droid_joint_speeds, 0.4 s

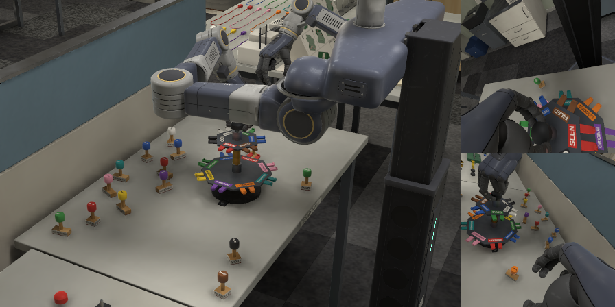R joints 83 72 -68 85 107 -95 -42, 405 -370 225, -20 17 -97, 65 76 0, 42, tips 15 18 124, 23 76 126, 6 75 126, -10 40 66, -21 39 60. L joints 3 90 -86 77 112 -87 -73, 382 -69 209, 18 12 -98, 82 53 22, 27, tips 15 -25 124, 23 -67 125, 6 -67 125, -10 -43 56, -22 -42 51. Torso joints 598. Base. Camera -366 1414 1005, 41 -78 -47, -89 -46 1

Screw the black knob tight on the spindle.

[0.00, -0.01, -0.01, 0.00, -0.01, 0.01, -0.01, 0.55, 0.000, 0.000, 0.000, 0.000, 0.000, 0.000, 0.000, 0.000, 0.000, 0.000, 0.000, 0.000, 0.000, 0.000, 0.000, -0.40, 0.04, -0.07, -0.32, -0.07, -0.72, -1.88, 0.87, 0.001, -0.004, 0.000, 0.000, 0.000, 0.000, 0.000, 0.000, 0.000, 0.000, 0.000, 0.000, 0.000, 0.000, 0.000, 0.006, 0.000, 0.000, 0.000]
